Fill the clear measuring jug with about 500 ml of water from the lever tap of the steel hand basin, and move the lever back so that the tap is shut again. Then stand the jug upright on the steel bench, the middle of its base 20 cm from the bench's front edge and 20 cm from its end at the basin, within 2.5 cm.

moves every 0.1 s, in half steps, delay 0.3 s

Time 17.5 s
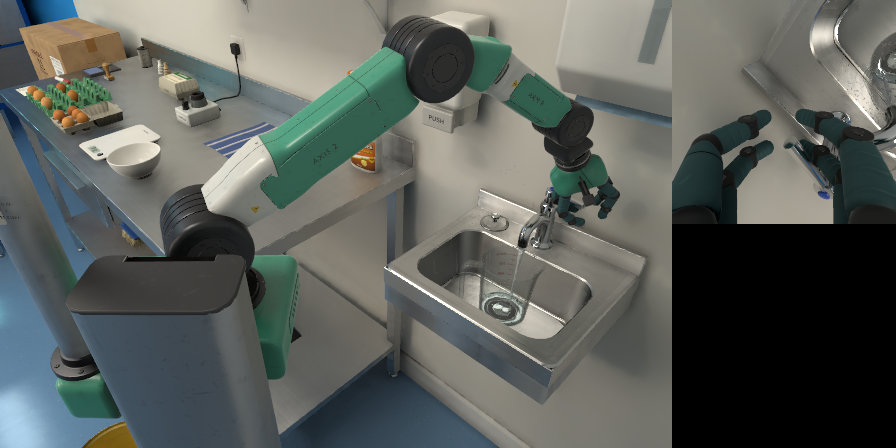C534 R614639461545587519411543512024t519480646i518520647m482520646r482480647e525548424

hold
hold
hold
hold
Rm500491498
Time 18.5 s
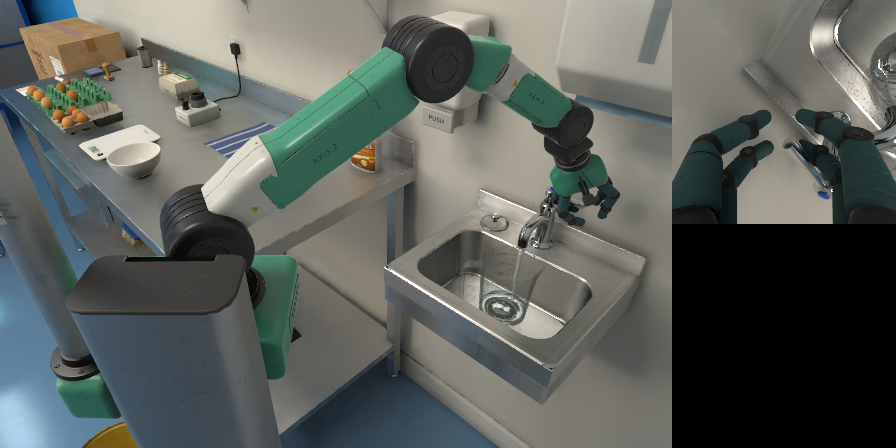C534 R614639461545587519411543512024t519480646i518520647m482520647r482480647e525548424

hold
hold
hold
hold
hold
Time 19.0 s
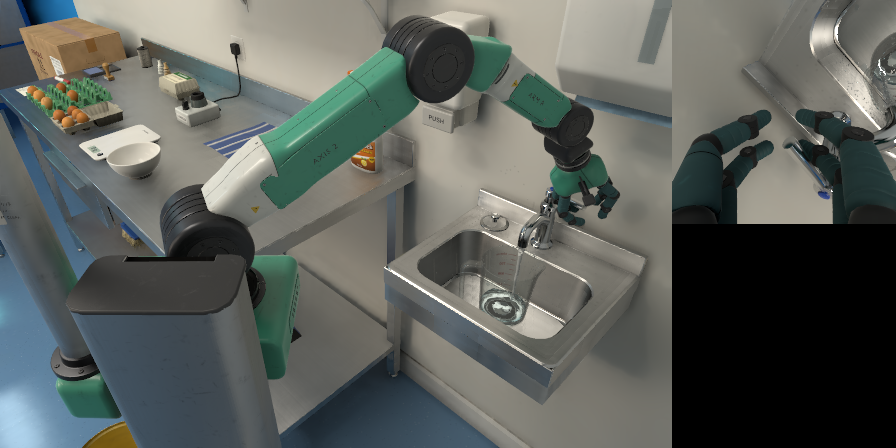C534 R614639461545587519411543512024t519480646i518520647m482520647r482480647e525548424

hold
Rm500493497
hold
hold
hold
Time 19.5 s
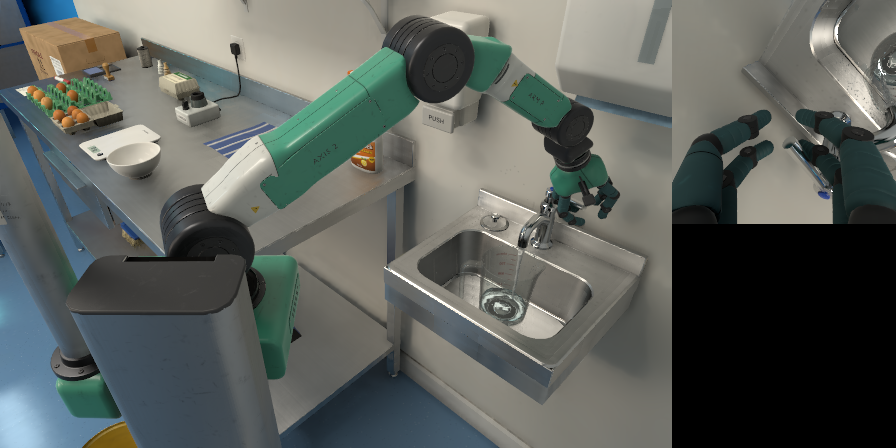C534 R615639461545587519411543512024t519480646i518520647m482520646r482480647e525548424

hold
hold
hold
hold
hold
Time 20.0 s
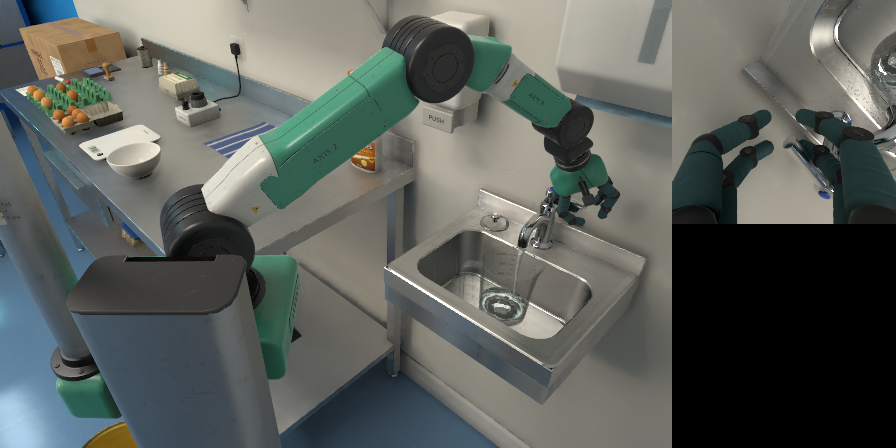C534 R615639461545587519411543512024t519480646i518520647m482520646r482480647e525548424

hold
hold
hold
Rm500492498
hold
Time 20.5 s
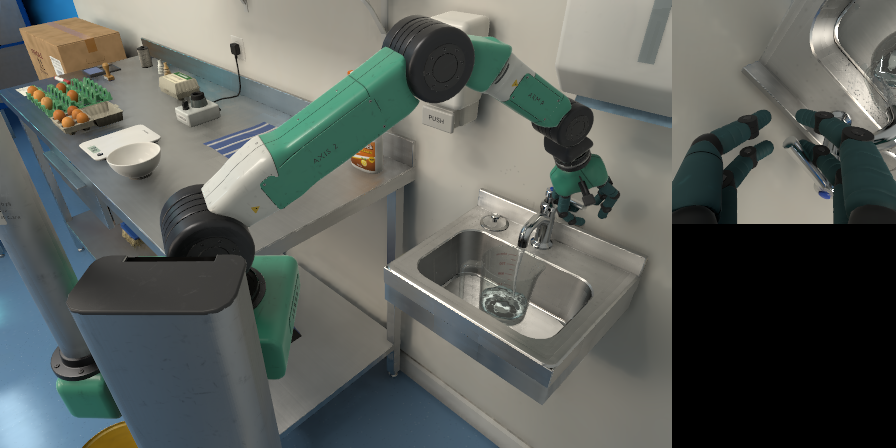C534 R615639461545587519411543512024t519480646i518520647m482520646r482480647e525548424

hold
hold
hold
hold
hold
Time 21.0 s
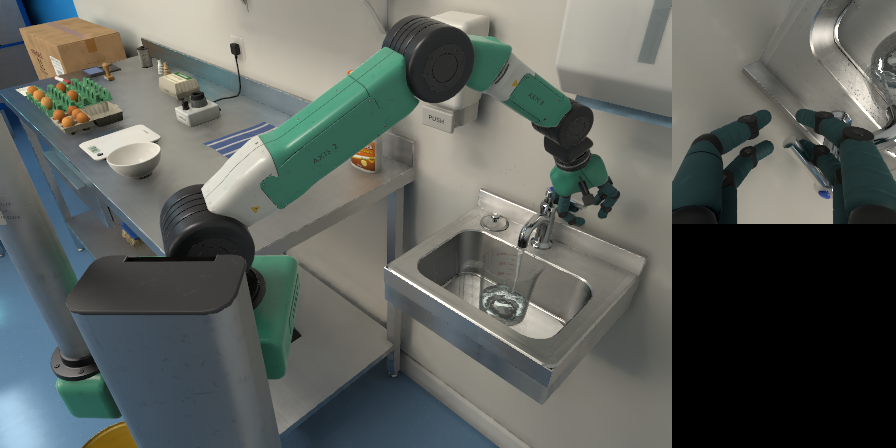C534 R615639461545587520411543512024t519480646i518520647m482520647r482480647e525548424

Rm500492497
hold
hold
hold
hold
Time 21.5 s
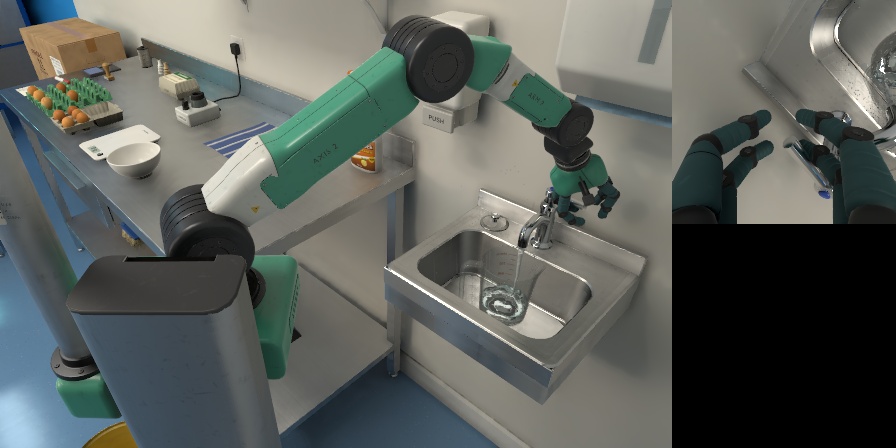C534 R615639461545587520411543512024t519480646i518520647m482520647r482480647e525548424

Rm500492497
hold
hold
hold
hold
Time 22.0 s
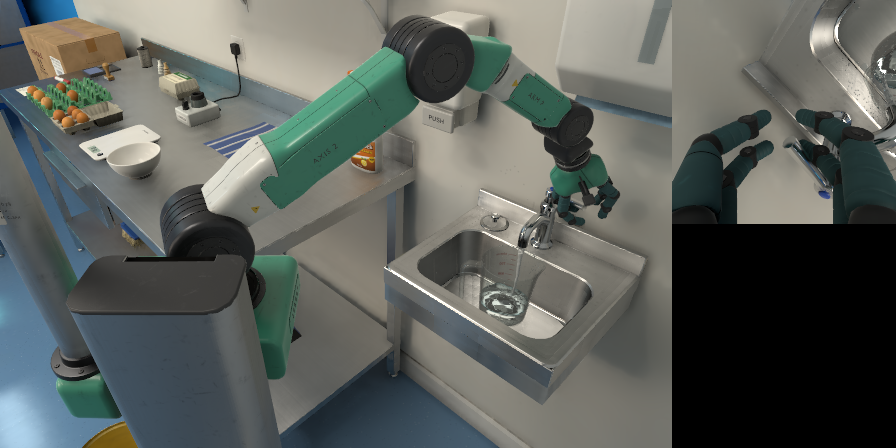C534 R615639461545587519411543512024t519480646i518520647m482520647r482480647e525548424

hold
hold
hold
hold
hold
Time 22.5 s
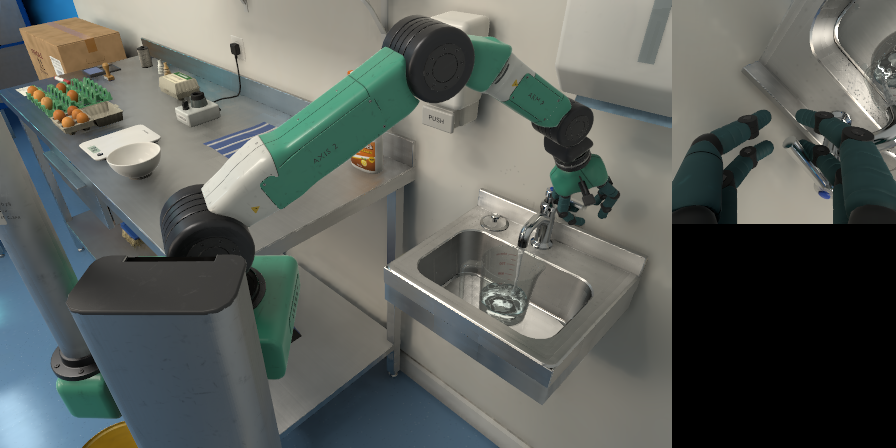C534 R615639461545587519411543512024t519480646i518520647m482520647r482480647e525548424

hold
hold
hold
hold
hold
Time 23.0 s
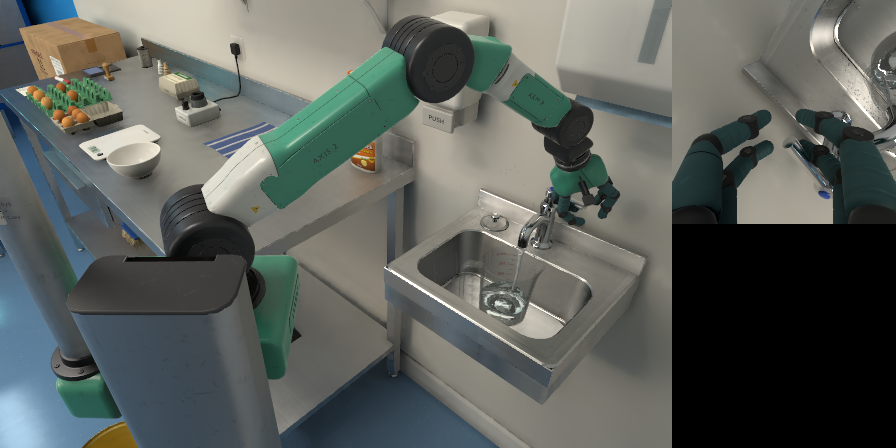C534 R615639461545587519411543512024t519480646i518520647m482520647r482480647e525548424

hold
hold
hold
hold
hold
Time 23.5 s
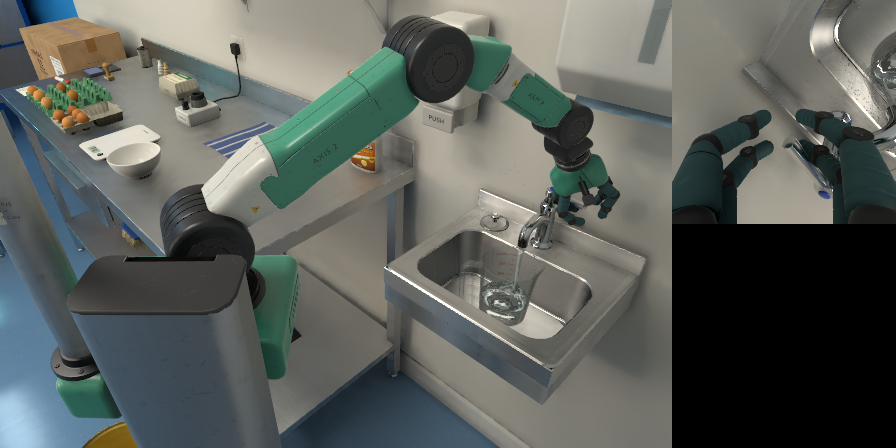C534 R615639461545587519411543512024t519480646i518520647m482520647r482480647e525548424

hold
hold
hold
hold
hold
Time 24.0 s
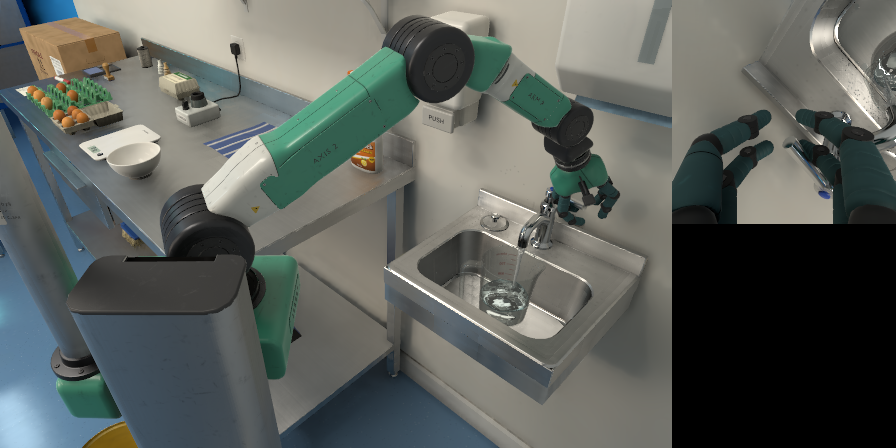C534 R615639461545587519411543512024t519480646i518520647m482520647r482480647e525548424

hold
hold
hold
hold
hold
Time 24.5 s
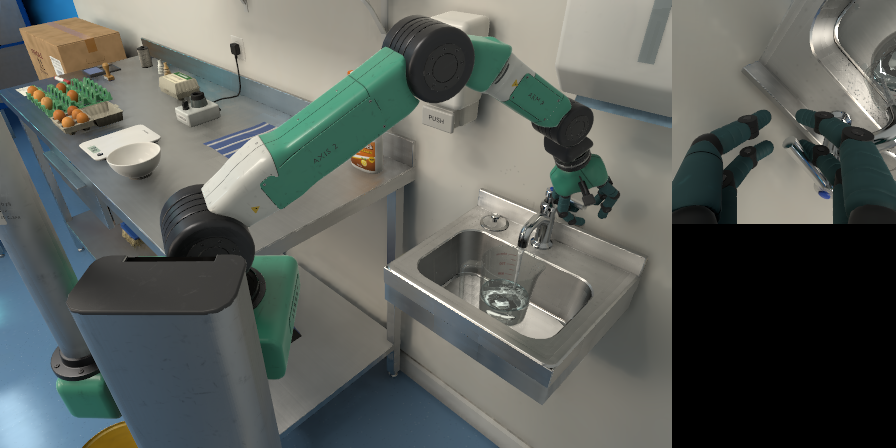C534 R615639461545587519411543512024t519480646i518520647m482520647r482480647e525548424

hold
hold
hold
hold
hold
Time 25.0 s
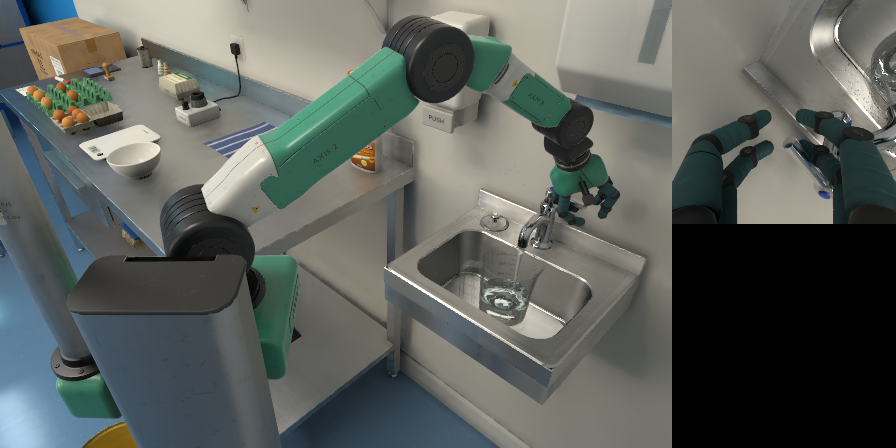C534 R615639461545587519411543512024t519480646i518520647m482520647r482480647e525548424

hold
hold
hold
hold
hold
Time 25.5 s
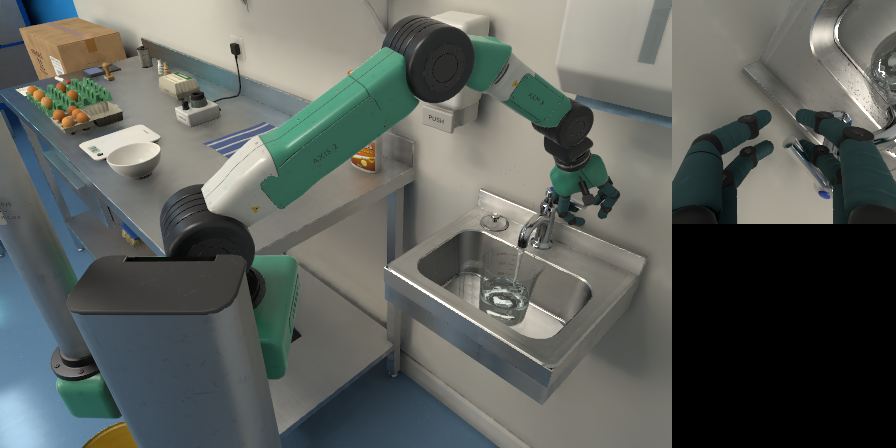C534 R615639461545587519411543512024t519480646i518520647m482520647r482480646e525548424

hold
hold
hold
hold
hold
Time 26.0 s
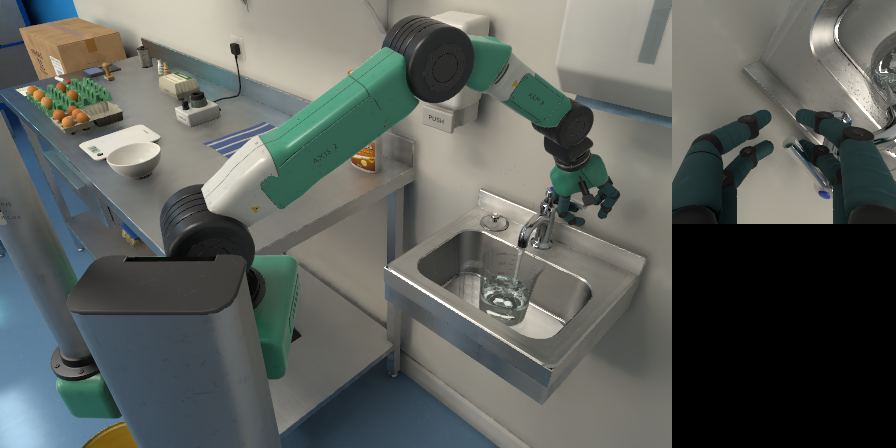C534 R615639461545587519411543512024t519480646i518520647m482520647r482480647e525548424

hold
R496496501502502501500
R486498505505508503500
R474502505508516508500
R464502503511524513500m500494498
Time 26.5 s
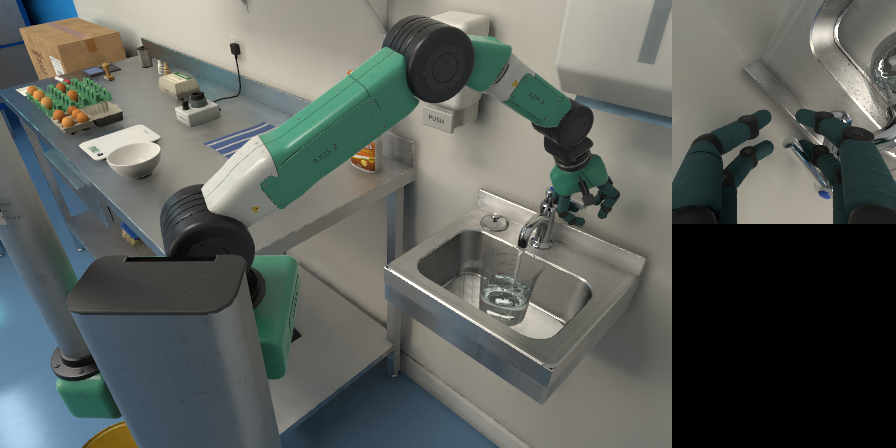C534 R614639461545587520411543513024t519480646i518520647m482520646r482480647e524548424

R457502499512530516500
R458500495512532516500m500497499
R458502495512532516500m500501501
R457502497511532513500m500505502
R454502500511532513500m500506502
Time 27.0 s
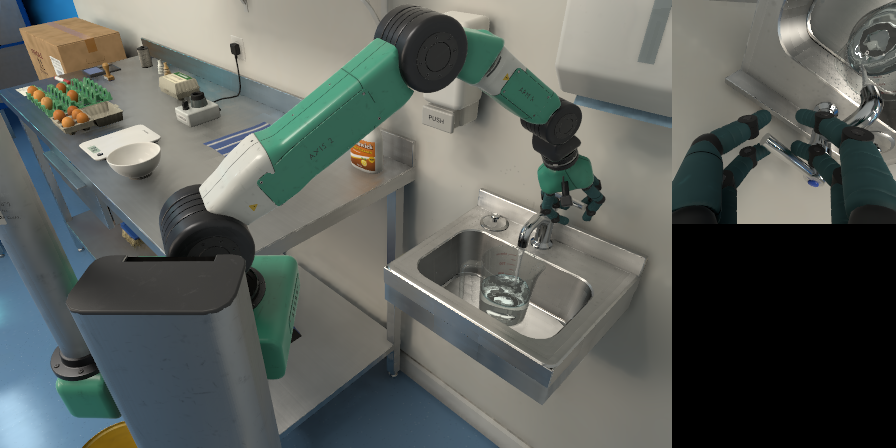C534 R606640461541589519412533535024t519480646i518520647m482513644r482478647e521544424

R455500506510532515500r500504499
R458498511510532515500r500505499
R458498516510532515500r500506499
R461496523509532513500
R463498529508524510500r500507498
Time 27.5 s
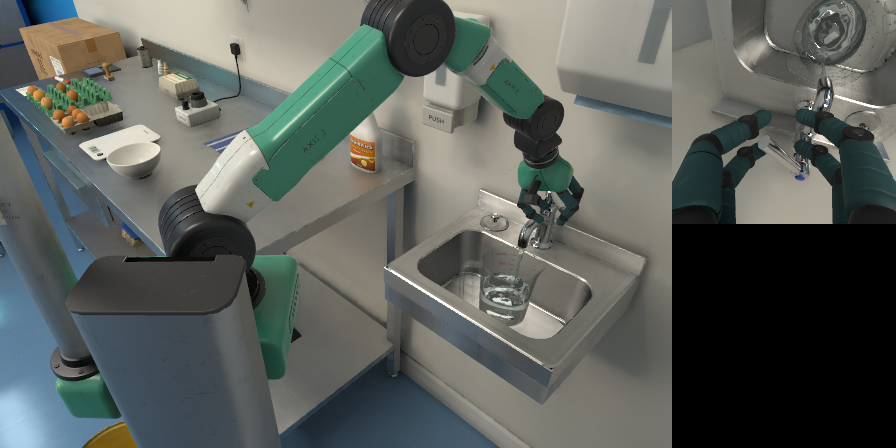C534 R594640462534593517425516564024t519480646i518520647m482519647r482477647e517538425

R469500531506514508500r500507498
R482498522r500508498
hold
hold
Rr500508498
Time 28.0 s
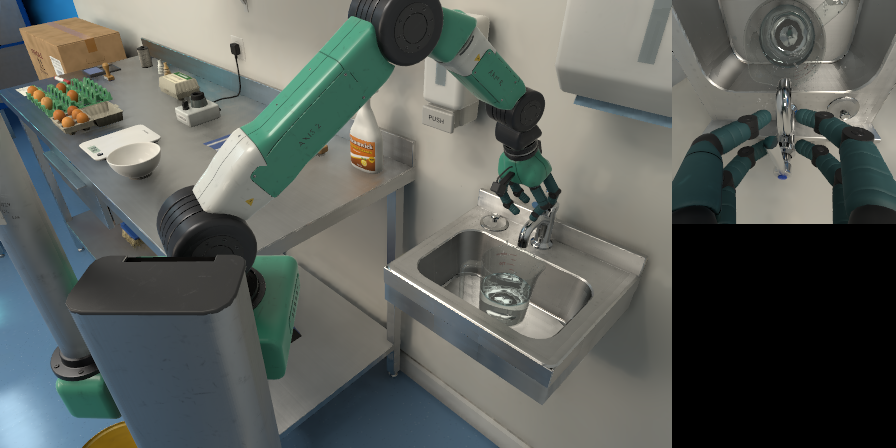C534 R587639468530594517435507576024t519480646i518520647m482519647r482478647e514536428

hold
Rr500508497
Rr500509497
R497500495500502500500t500488500i500512500m500513500r500496498
R490500485498508501500t500476500i500524500m500524500r500481498
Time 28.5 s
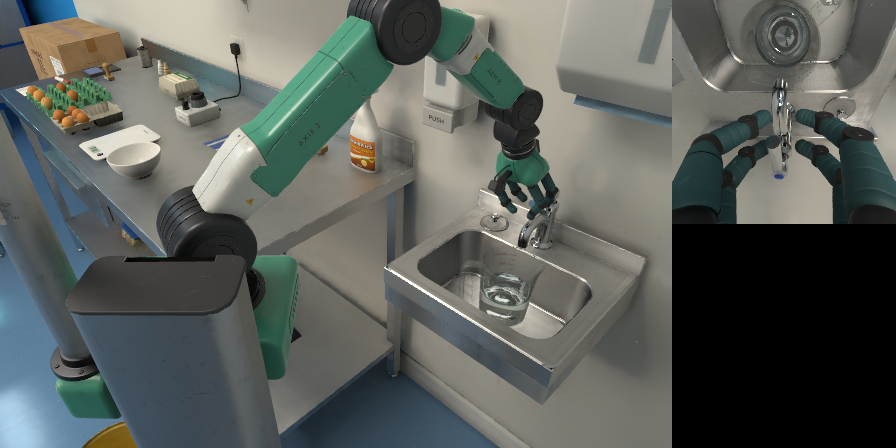C534 R587639468529594517435507576024t519480646i518520647m482519647r482478647e514536428

R480502468497514503500t500467500i500534500m500534500r500464498
R471508453497522505500t500463500i500538500m500537500r500457500
R472522451498528508500t500468499i500533499m500533499r500467501
R476538465497530510500t500482499r500479500
R487554480499532512500
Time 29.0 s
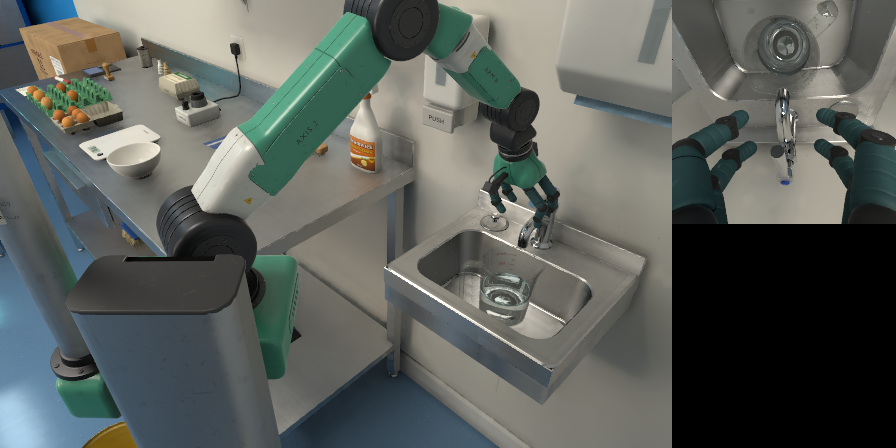C534 R583640462529595513443507582093t519445647i518554648m482553648r482446647e512534427

R496564491501534513500t500499500r500497500
R501566496501532513500
R501558498501526511500
R500546500502520509500
R500532500501516504500
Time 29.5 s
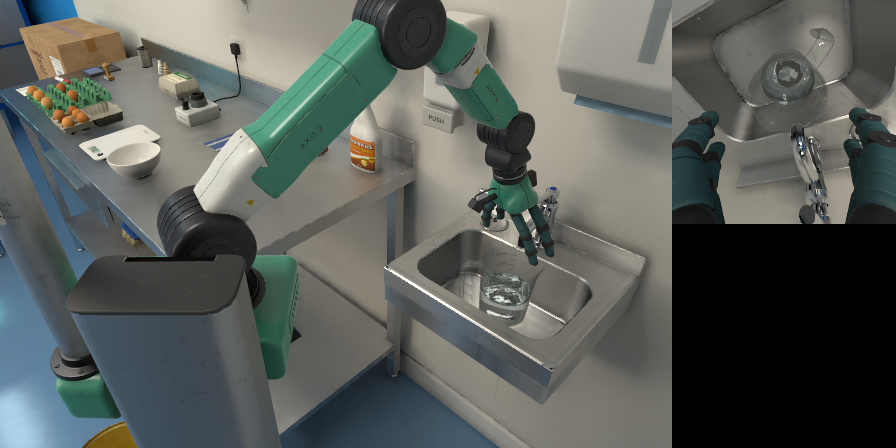C534 R579655456520598505470502595126t519426646i518574646m482574646r482426647e517540428

R500518500501510502500
hold
hold
R500500500
hold
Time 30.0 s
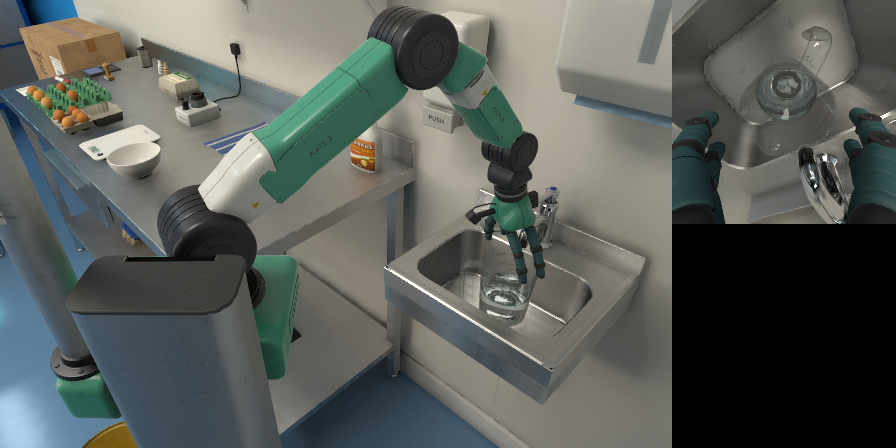C534 R579661456518598504479500598126t519426646i518574646m482574646r482426647e520546430

R500504500
R500514500
R502528501
R501540502499500502500
R501546502
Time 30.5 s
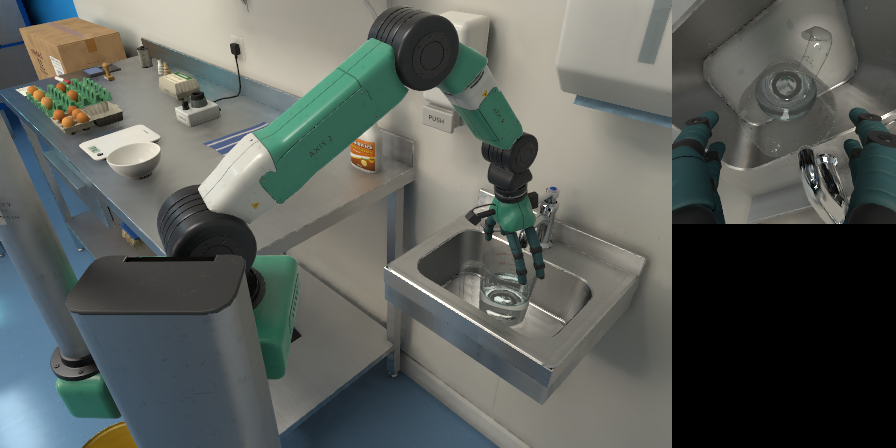C534 R579663456518598504479500598126t519426646i518574646m482574646r482426647e521547430

R501540502
R501530502
R502516501
R500506500
hold
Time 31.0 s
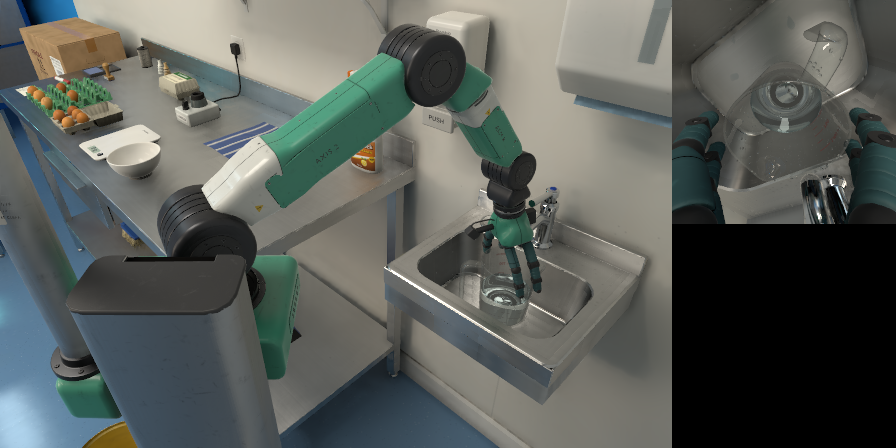C534 R580672457517599504479500598126t519426646i518574646m482574646r482426647e524554432

hold
hold
Rt500511500i500489500m500489500r500511500
Rt500513500i500488500m500487500r500512500
Rt500511500i500489500m500489500r500511500
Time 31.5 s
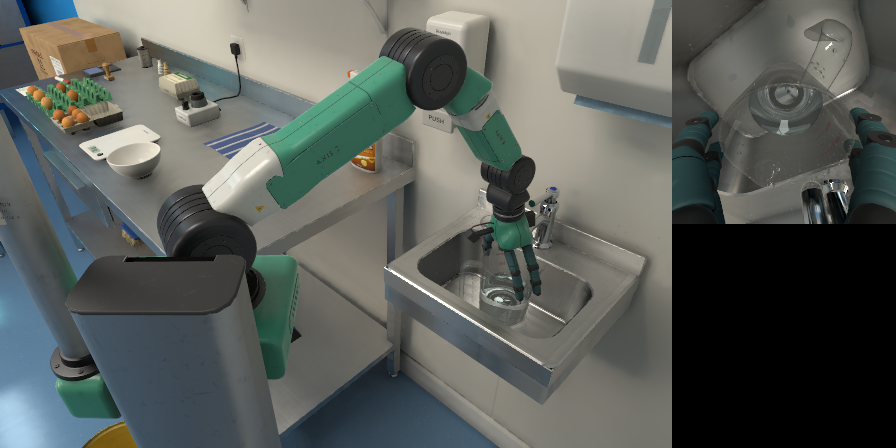C534 R580673457517599504479500598126t519426646i518574646m482574646r482426647e524554432

Rt500507500i500503500m500501500r500510500
Rr500504500
Rt500498501i500493501m500492501r500505501
Rt500512503i500467502m500468502r500526501
Rt500528501i500447496m500448496r500547495
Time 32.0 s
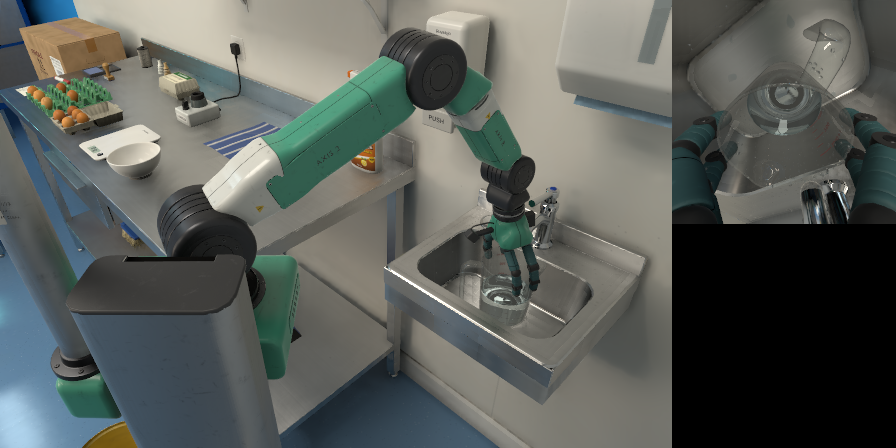C534 R580673457517599504479500598111t519441647i518568647m482566647r482441647e524554432

R497496495t500536499i500443492m500442492r500557491
R493486488r500558491
R485480479r500557491
R477480469
R473476464
